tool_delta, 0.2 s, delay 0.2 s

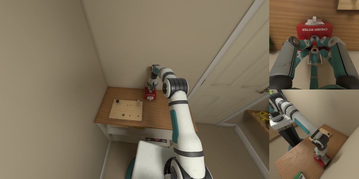R 187 731 691, 1 100 0, -52 0 86, 32, tips 0 -23 146, 24 -7 146, 15 20 146, -14 19 146, -22 -7 146. Base. Camera 888, 0 74 67, 100 0 0

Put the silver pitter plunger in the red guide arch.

R512497472500500500502t500498500i499500501m500500500r499501500l499500500
